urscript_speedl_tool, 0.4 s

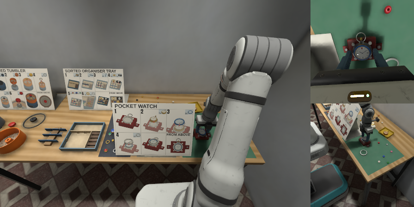R 288 669 458, 0 100 -1, 100 0 -1, 56. Base. Camera 716, 0 69 72, 100 0 0

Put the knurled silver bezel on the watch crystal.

speedl(in_tool([-0.025, 0.033, -0.062, 0.00, 0.02, -0.41]), a=5)
rq_move(118)
set_base([0.000, 0.000, 0.000])
